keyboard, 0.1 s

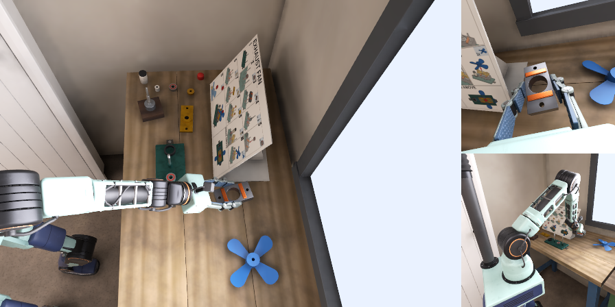R 81 975 383, 74 62 25, 32 0 -95, 57. Base. Camera 1058, 7 88 47, 100 -8 0

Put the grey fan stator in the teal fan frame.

> a11 r12 s3 q4 x15
